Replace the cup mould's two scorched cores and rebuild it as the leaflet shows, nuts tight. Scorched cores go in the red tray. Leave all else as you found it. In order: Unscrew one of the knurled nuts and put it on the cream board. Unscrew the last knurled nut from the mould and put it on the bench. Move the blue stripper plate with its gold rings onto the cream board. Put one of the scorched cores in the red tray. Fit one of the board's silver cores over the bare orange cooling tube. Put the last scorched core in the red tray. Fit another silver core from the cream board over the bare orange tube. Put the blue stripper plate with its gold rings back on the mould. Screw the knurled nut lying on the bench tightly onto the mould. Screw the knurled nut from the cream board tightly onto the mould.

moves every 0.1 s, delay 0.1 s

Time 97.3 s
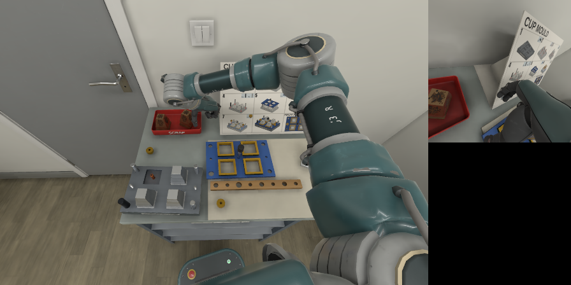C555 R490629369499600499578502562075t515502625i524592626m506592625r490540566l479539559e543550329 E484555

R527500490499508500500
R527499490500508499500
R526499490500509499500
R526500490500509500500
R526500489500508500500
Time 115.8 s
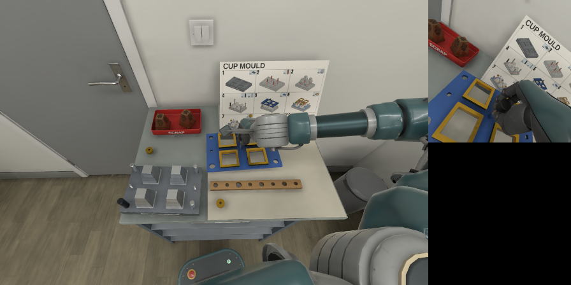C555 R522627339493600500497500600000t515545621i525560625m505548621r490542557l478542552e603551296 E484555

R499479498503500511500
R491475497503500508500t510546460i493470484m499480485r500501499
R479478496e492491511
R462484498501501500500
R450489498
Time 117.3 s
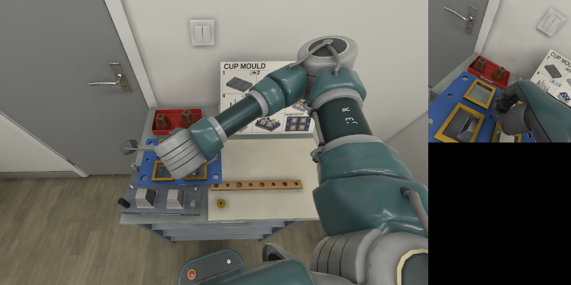C555 R468615318483598504502496600000t515546621i526560624m505547620r490543556l478542551e547551328 E484555

R466498469e446493498
R475504477e459491496
R487509487501501500500e476501497
R496511495e491507499
R501506499m499482488e500502501
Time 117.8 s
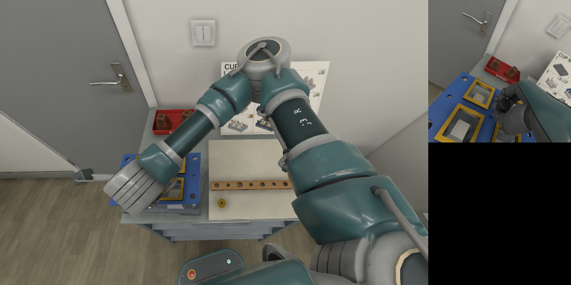C555 R453619305483598504503496600000t515546621i526560624m505547620r490543556l478542551e522552328 E484555

hold
Rm499481487
R500495498
hold
hold
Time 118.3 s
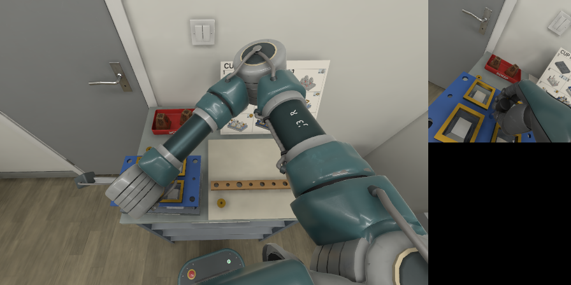C555 R453620305483598504504496600000t515546621i526560624m505547620r490543556l478542551e521552328 E484555

R500499498
R500503497500501500500
R500506497
R500505498501501500500
R501505499
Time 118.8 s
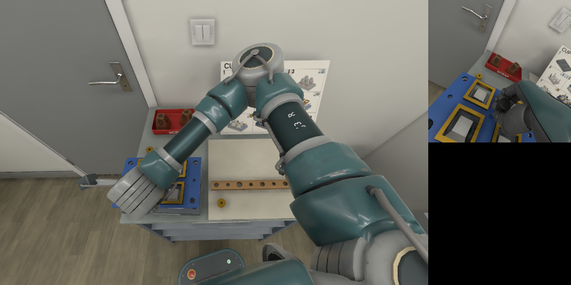C555 R453623304483598504505497600000t515546621i526559624m505547620r490543556l478542551e520554328 E484555

R501504499
R500501498
hold
hold
hold
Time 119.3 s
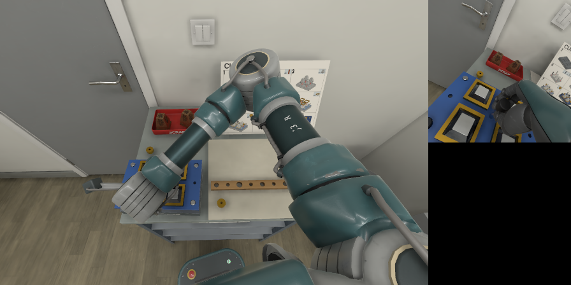C555 R453627304483598504505497600000t515546621i526560624m505547620r490543556l478542551e520556327 E484555

R501504500500500501500
R502513501499500502500
R503515501498500502500
R502512500499500502500
R501509499
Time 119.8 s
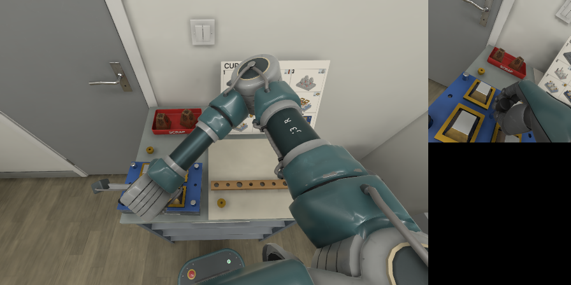C555 R454633305481598502505499600000t515546621i526560624m505547620r490543556l478542551e522560327 E484555

R501506499
R500501499
hold
hold
R500502499500500500500t504527484i496484494m500490494
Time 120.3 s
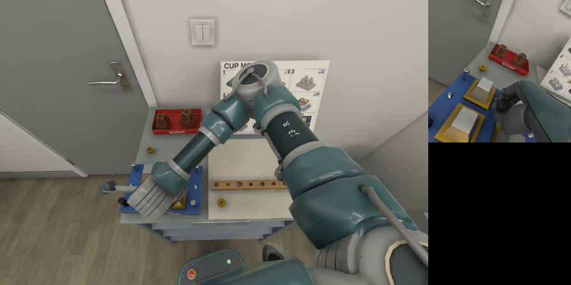C555 R454637305480598501505500600000t515546621i526560624m505547620r490543556l478542551e522562328 E484555

R500502499500499500500t500499500i500499500m500499500
Ri500501500m500501500
Rt499499500i499501500m500502500
Rt499499500i499501500m500503500
Rt499499500i499502500m500503501
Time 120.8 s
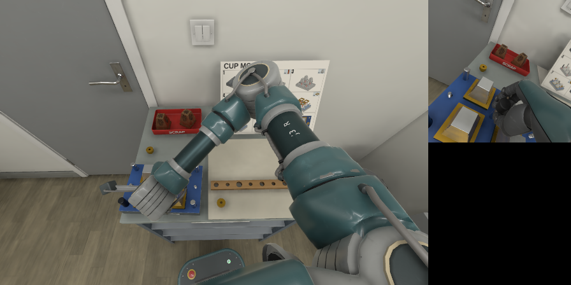C555 R454638306479598501504500600000t516543622i526562625m505548620r490543556l478542551e522562328 E484555

Rt499489501i499508500m500513503r500500503l500498502
Rt499481502i500516500m501520504r500499504l500499503
Rt499477502i498519500m501527504r500498507l501498506
Rt500482501i498512500m502525502
Ri498503500m501513501r500500503l500500503
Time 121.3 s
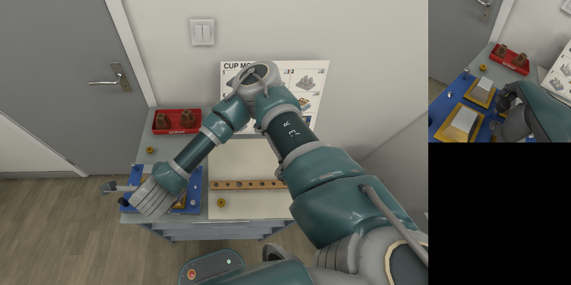C555 R454638306480598501504500600039t515523624i525581625m506573625r490541561l479540556e522562328 E484555

R499497499i500497500m500502500r500500502l500500502
R500487499i500496500r500500502
R499477499
R498471500r500500502l500500501
R496470504500499499500r500499501
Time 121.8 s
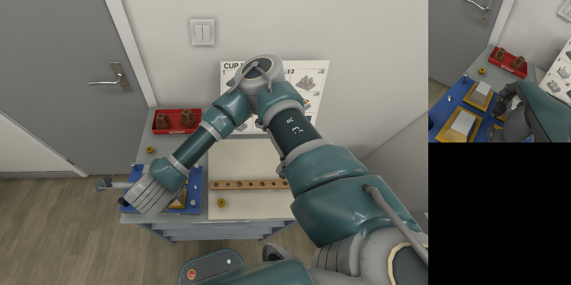C555 R454631306480598501504500600048t515516624i524579625m506579625r490541565l479539559e523559328 E484555

R490474516500497497500
R484481527501496496500
R482490530501495496500
R484496526501495496500
R485499524501496497500
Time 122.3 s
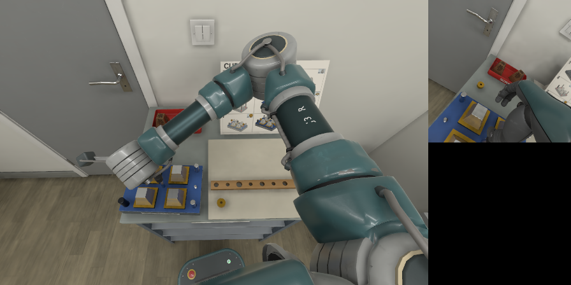C555 R447621317485599501498499600048t515516624i524578625m506579625r490540566l478540559e524549329 E484555

R485499524500496497500
R486500524500495497500
R485499524501495497500
R485500524501496497500
R484500525501496496500
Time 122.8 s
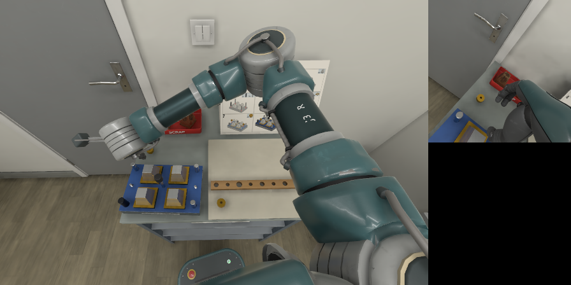C555 R440621331491600500489499599048t515516624i524578625m506579625r490540566l478540559e522547328 E484555

R480502534500494495500
R477506541500493495500
R482518533501494496500
R489528518501497498500
R495533505501499499500
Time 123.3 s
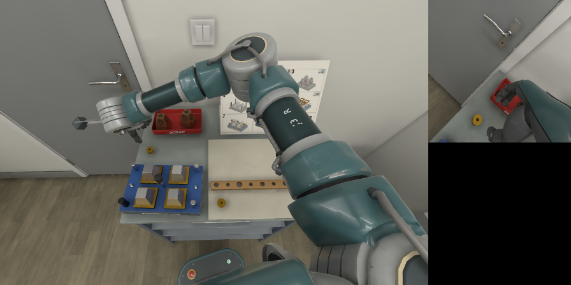C555 R431627348500600500479500598048t515516624i524578625m506579625r490540566l478540559e516549327 E484555

R499534500
R500531498
R500526499
R500515498
R500505498
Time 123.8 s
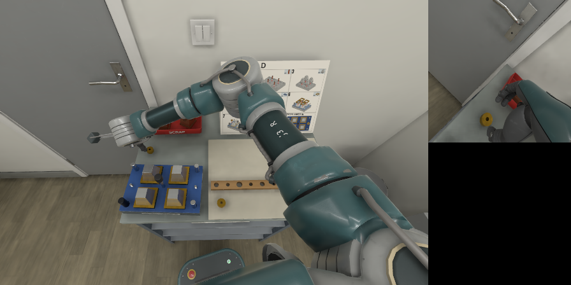C555 R430643349501600500479500598048t515516624i524578625m506579625r490540566l478540559e511559325 E484555

hold
hold
R501509500t500505500i500495500m500496500
R502518500499500500500
R501520499m500496500
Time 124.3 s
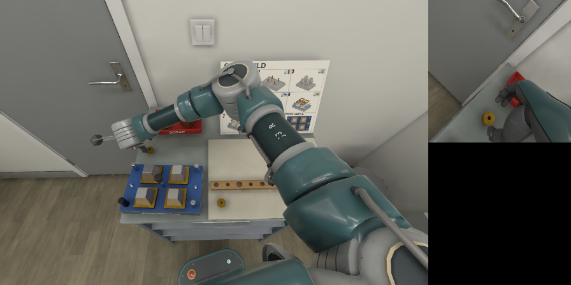C555 R430644349500600500479500598046t515517624i524577625m506578625r490540566l478540559e511561325 E484555

R501517500t500503500i500496500m500496500
R500515499i500496500m500496500
R500512498t499503500i500496500m500496500
R500506498i500496500m500496500
R500502499t500503500i500496500m500496500
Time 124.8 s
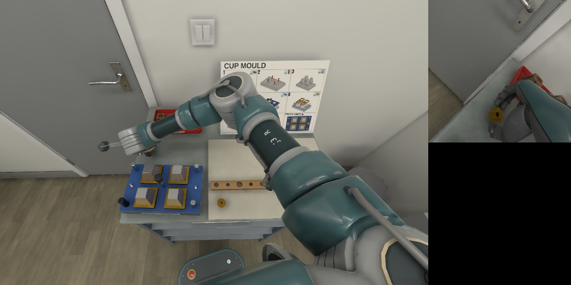C555 R431654349500600499479501598034t515522624i524570625m506571625r490540566l478540559e510567324 E484555

Rt500503500i500496500m500496500
Ri500496500m500496500
Rt500503500i500496500m500496500
Rt500503500i500496500m500496500
Rt500499500i499500500m501500500
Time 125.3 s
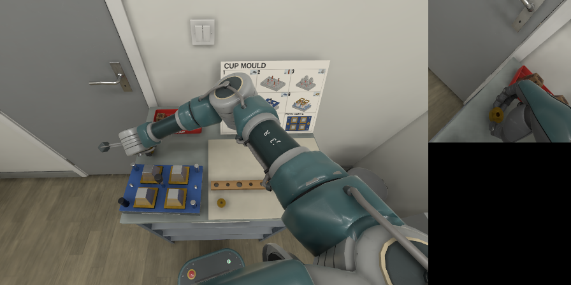C555 R431654349500600499479501598024t515525624i524564625m506565625r490540566l478540559e510567324 E484555

Rt500505499i499498499m500499499r500500499l501500499e494489499
Rt501511497i499496498m500496498r500500497l501500497e486477498
Rt501514497i500494498m500494498e480472496
R499499499r500500497e480472494
Ri499494499m500494498r500500497l500500498e479473492
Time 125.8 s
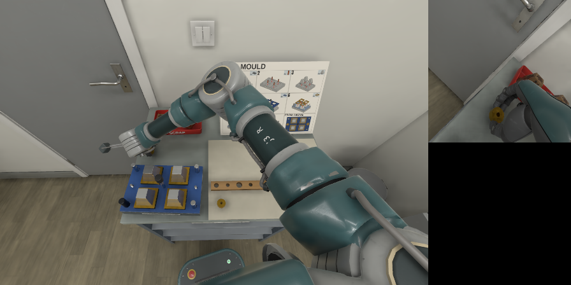C555 R431656349500600499479501598022t515527624i524563625m507564625r490540563l479540557e505560323 E484555

Rt501512497m499493498l500500498e478476491
R500499498500499500500r500500497l500501498
hold
R500499499500500500500r500501497l500501498
hold
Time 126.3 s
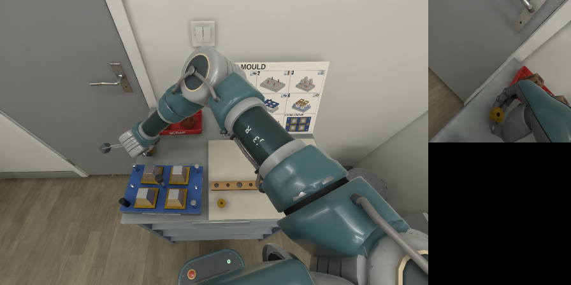C555 R431656349500600499478501598022t515527624i523563625m506564625r491540559l479541554e498551320 E484555

hold
R500499499r499501499l500501498
hold
hold
Rr500501499e485488491
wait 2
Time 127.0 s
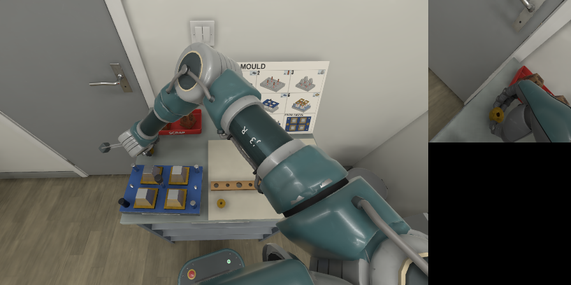C555 R430655349500600499478501598022t515527624i523563625m506564625r490542556l478542551e495548318 E484555

R501494499500500500500e505500503
R501483499e511495506
R501474499e518493509
R500470499e522494510
R500469499e522497510
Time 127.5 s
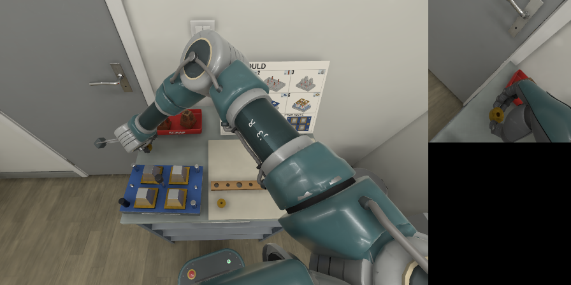C555 R431649349500600499478501598022t515527624i523563625m506564625r490542556l478542551e498545320 E484555

R500469499e521498509
R500470495500495500500e521496508
R499472488500487500500
R497478479500476500500
R495487469500465500500
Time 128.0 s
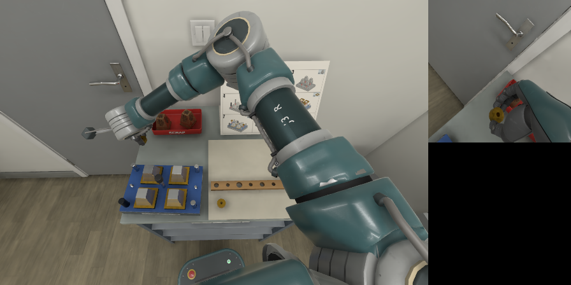C555 R430631346500600500465500594022t515527624i523563625m506564625r490542556l478542551e509540324 E484555

R495495464500458500500
R495498462500456500500
R495499462500456501500e505485498
R495500461499456501500e493478493
R495500464499460500500
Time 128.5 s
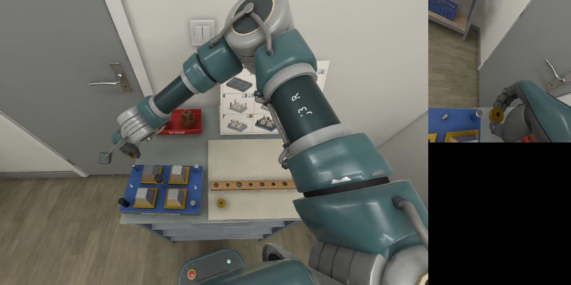C555 R428629327500600500409500542022t515527624i523563625m506564625r490542556l478542551e516533325 E484555

R495501472500469500500t500512497m500493497r500501499
R495501479500476501500
R496501481500479501500e460474471
R498506481500478500500e475494484
R500517479500477499500e484513497
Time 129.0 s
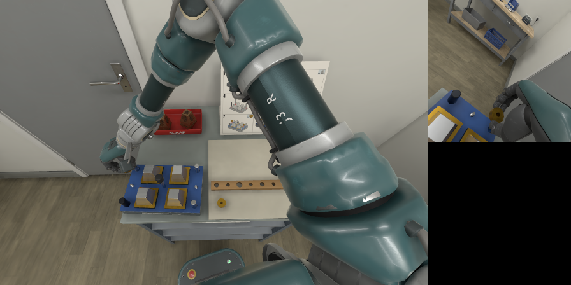C555 R426630315499600500400499491022t515527624i523563625m506564625r490543556l478542551e501518314 E484555

R500523483500482499500e491522505
R499522491500491500500e497525509
R499516496500497500500e500519507
R500507498e500509503
Re500503501
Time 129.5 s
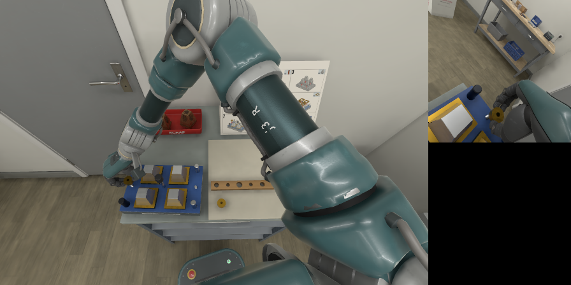C555 R425640309500600499405500469022t515527624i523563625m506564625r490543556l478542551e497526315 E484555

R500499499
hold
hold
R500504498499500501500
R499508496
R499509497
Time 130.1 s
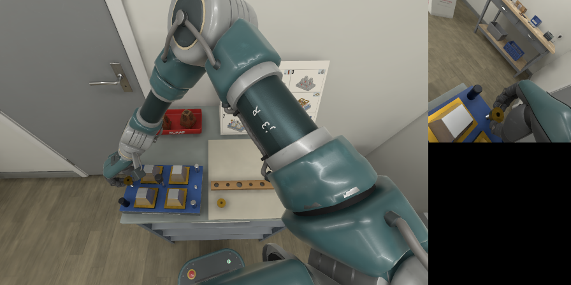C555 R425640309500600499405500469022t515527624i523563625m506564625r490543556l478542551e498528316 E484555

R499508498500503500500
R499505499499518501500
R499502499499535501500e534527522
R501502499500544500500
R501501500500547499500
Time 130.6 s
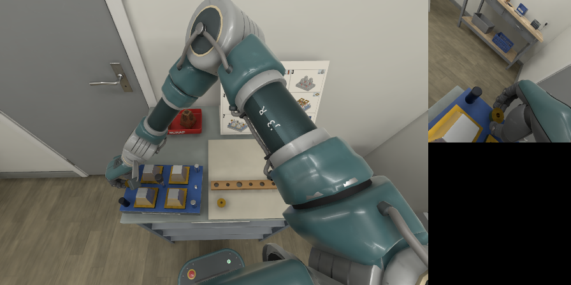C555 R425644308498600498400498495022t514526624i523562625m506563625r490543556l478542551e504536322 E484555

R501501500500539500500
R501501500500521500500
hold
hold
Rt501510498i500496499m500495498
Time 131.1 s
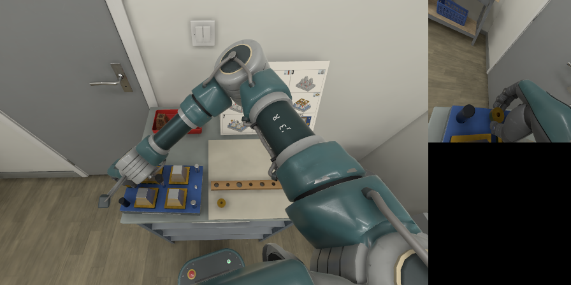C555 R425644308498600498411499545022t514527624i523563625m506564625r490543556l478542551e513552326 E484555

Rt500504499i500498499m500498499e501505500
Rt500499500i500501500m500501500
R499501500500500499500m500501500
R494502503498500493500t500498500i499502500m500501500e489496497
R488502504496500490500t500498500i500502500m500502500e481497495
